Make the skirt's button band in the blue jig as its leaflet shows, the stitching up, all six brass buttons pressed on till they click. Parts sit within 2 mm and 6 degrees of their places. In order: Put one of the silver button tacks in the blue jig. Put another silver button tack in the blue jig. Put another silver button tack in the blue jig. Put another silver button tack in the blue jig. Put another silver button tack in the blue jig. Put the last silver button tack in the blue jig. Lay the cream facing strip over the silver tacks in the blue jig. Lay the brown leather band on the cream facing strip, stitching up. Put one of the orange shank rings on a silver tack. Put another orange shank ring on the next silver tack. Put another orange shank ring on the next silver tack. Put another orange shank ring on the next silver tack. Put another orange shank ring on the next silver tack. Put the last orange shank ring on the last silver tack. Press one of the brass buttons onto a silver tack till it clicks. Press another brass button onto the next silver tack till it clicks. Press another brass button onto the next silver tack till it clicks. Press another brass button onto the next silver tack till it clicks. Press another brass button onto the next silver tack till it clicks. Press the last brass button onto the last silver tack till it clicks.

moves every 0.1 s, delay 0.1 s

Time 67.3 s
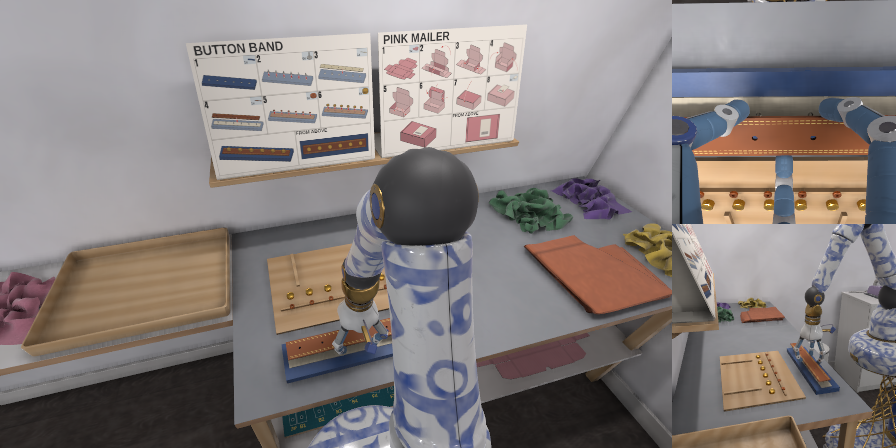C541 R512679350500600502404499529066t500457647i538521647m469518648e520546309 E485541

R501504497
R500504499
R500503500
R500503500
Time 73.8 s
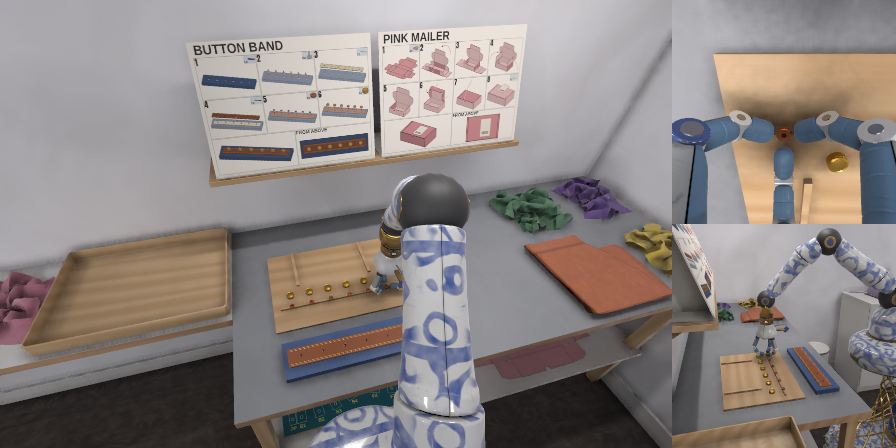C541 R537687395500600500404500527021t500482633i516509633m484509633e533569336 E485541

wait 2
Rt500505500i496498500m504498500
Ri496497500
Rt500505500i496497500m505498500
Rt500505500i495497500m505498500
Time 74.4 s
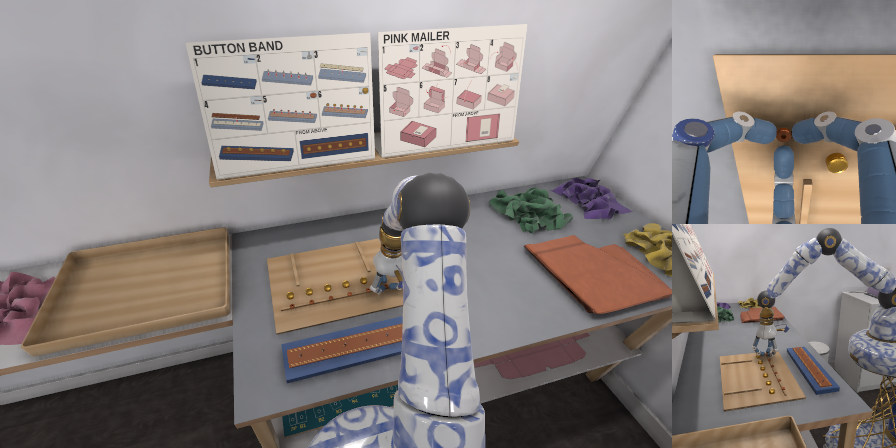C541 R537687395500600500404500527015t500485633i514508633m487508633e533569336 E485541

Rt500504500i495498500m504497500
Rt500504500i495498500m504497500
Rt500501499i498499499m501499499
Rt500503497i496498496m504497496
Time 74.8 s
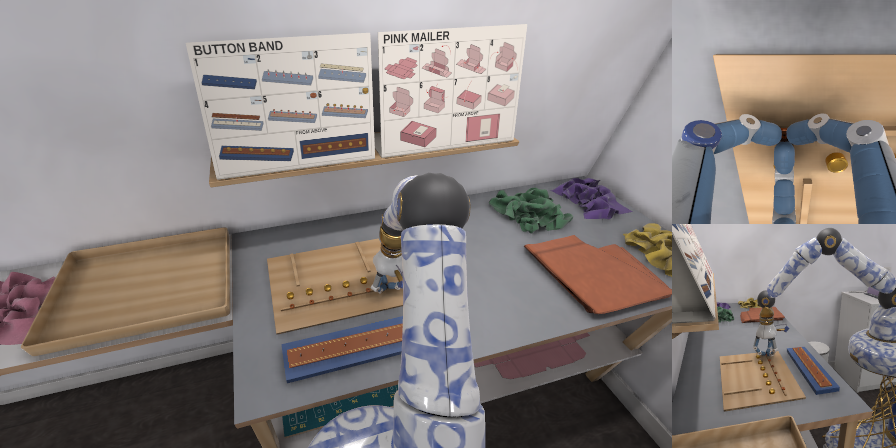C541 R537687395500600500404500527007t500489634i510506634m490506634e533569336 E485541

R500500500i495497495m505497495
R500495500
R501488497
R503481490
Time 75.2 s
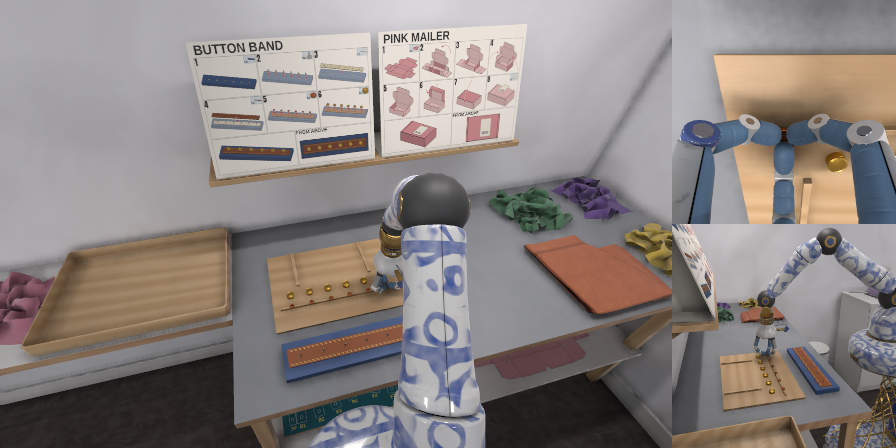C541 R537687395500600500404500527008t500488633i510506633m490506633e533569335 E485541

R506479479
R509485465
R511493457
R511497453499500500500
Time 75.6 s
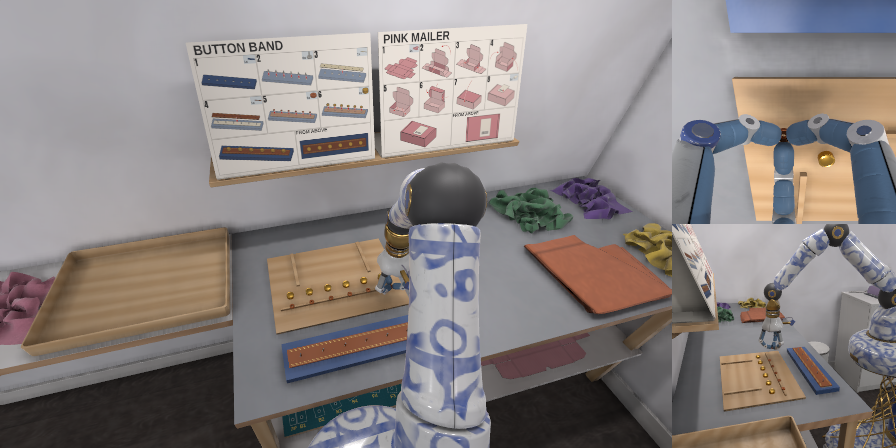C541 R539679387500600501404500527008t500488633i510505633m490506633e534560328 E485541

R511499453
R510499457
R509500462
R507500471
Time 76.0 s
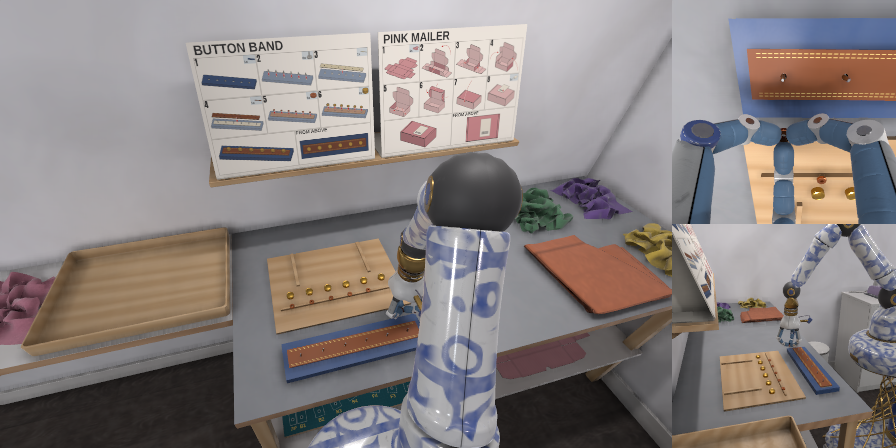C541 R543679370500600501404500527008t500488633i510505633m490506633e537552318 E485541

R504500482
R502499492
hold
hold
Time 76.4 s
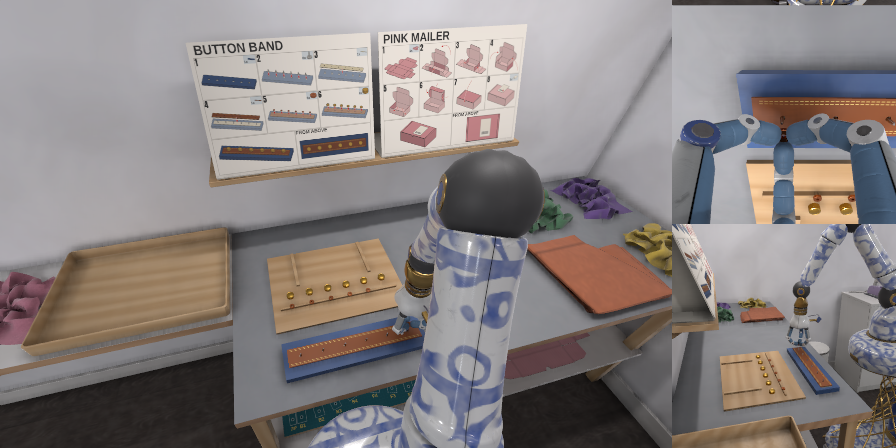C541 R546679359500600501404500527008t500488633i510505633m490506633e538549314 E485541

hold
R501505500
R501508501
R501508501
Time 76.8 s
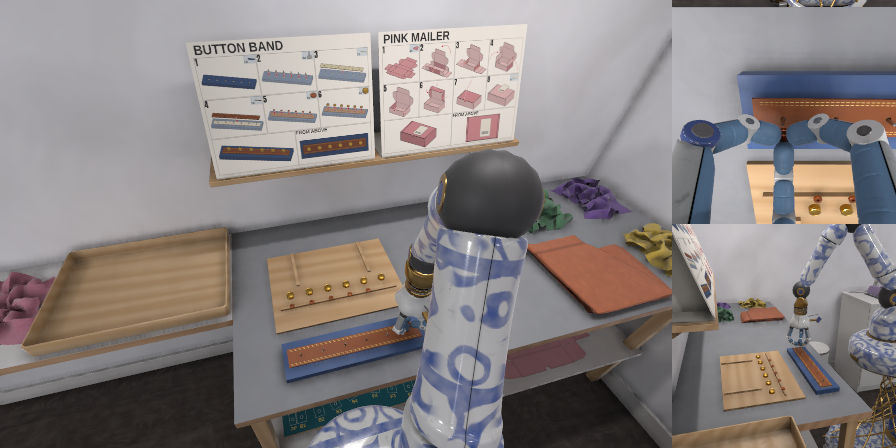C541 R546680359500600500404500527008t500488633i510505633m490506633e538549315 E485541

R500506500
R500505500
R500504500
R500504500
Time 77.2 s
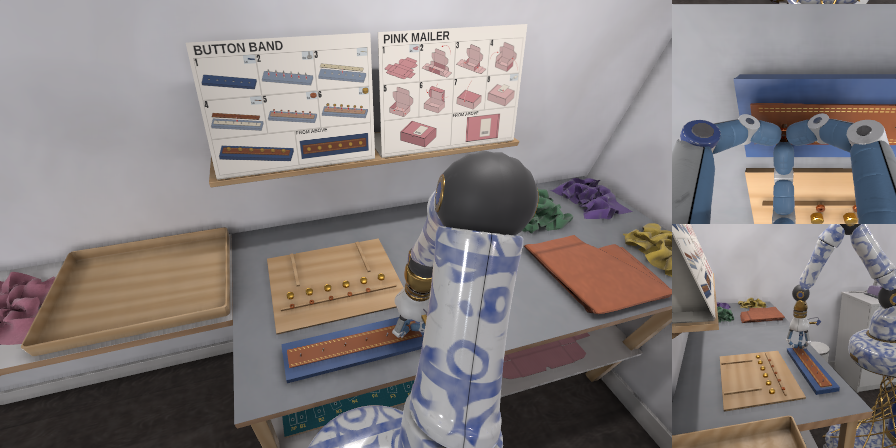C541 R546683359500600500404500527008t500488633i510505633m490506633e539551317 E485541

R500505499
R500505500
R500504500t500504497m505498497
R500502500
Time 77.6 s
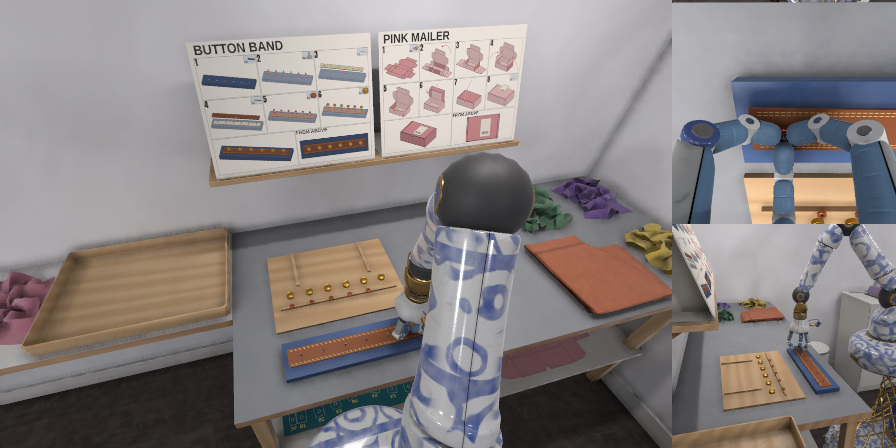C541 R546685359500600500404500527008t500488633i510505633m490506633e539552318 E485541

hold
hold
Rt500502498i497499498m503499498
Rt500500501i500499500m500499500
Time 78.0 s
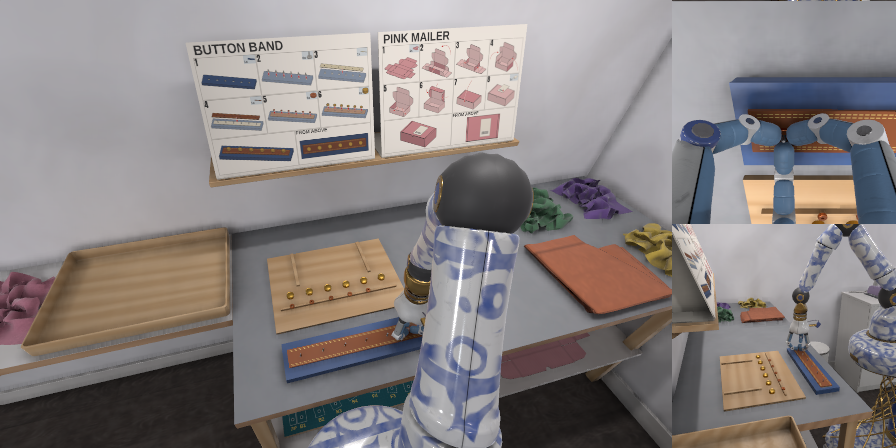C541 R546685359500600500404500527008t500488633i510506633m490506633e539552319 E485541

Rt500499500i501500500m499500500
Rt500498500i502501500m498501500
Rt500497500i503502500m497502500
Rt500494500i505503500m495503500
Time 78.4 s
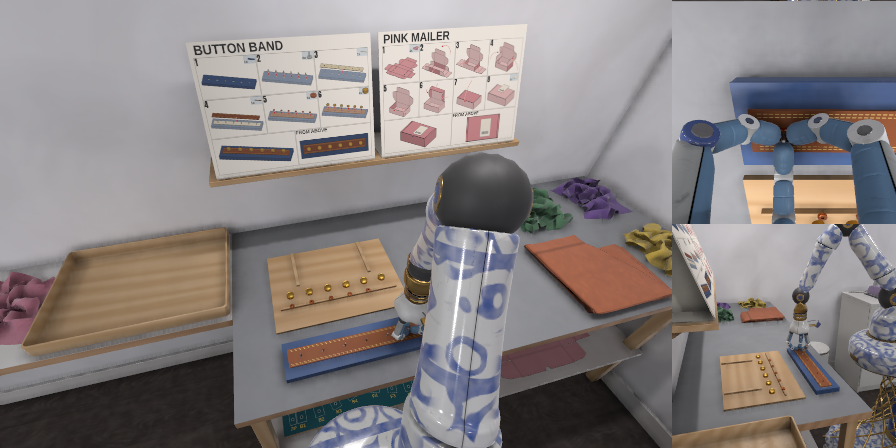C541 R546685359500600500404500527009t500488633i511505633m489506633e539552319 E485541

Ri504503500
hold
hold
hold
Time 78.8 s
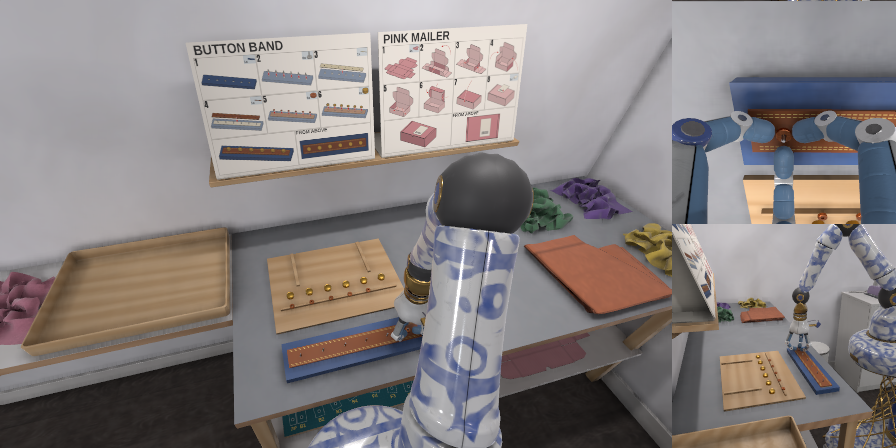C541 R546685359500600500404500527020t500482633i516509633m485509633e539552319 E485541

R500498500
R500493500
R496490506
R489490517
